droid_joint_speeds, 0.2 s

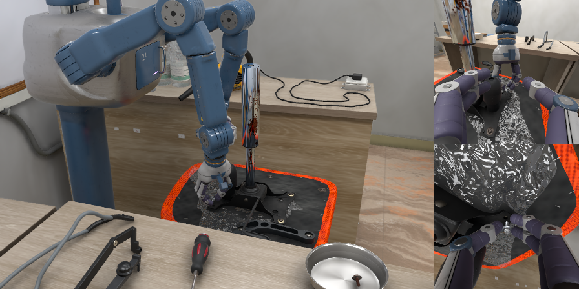R joints 122 -4 111 43 -24 99, 435 -155 676, -14 23 -96, -74 -67 -5, 11, tips 0 -15 145, 12 13 146, -12 14 146. L joints 109 -10 127 118 -94 -106, 399 -23 797, 31 -94 -14, -95 -31 0, 50, tips 0 34 145, 12 -33 147, -12 -33 147. Torso joints 610. Camera 831 -1193 1364, -31 85 -42, 94 34 -2

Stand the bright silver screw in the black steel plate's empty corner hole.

[-0.01, -0.03, 0.02, 0.18, 0.06, -0.12, 0.93, 0.000, 0.000, 0.000, 0.000, 0.000, 0.000, 0.000, 0.000, 0.000, 0.00, 0.00, 0.00, 0.00, 0.00, 0.00, 0.60, 0.000, 0.000, 0.000, 0.000, 0.000, 0.000, 0.000, 0.000, 0.000, 0.000]
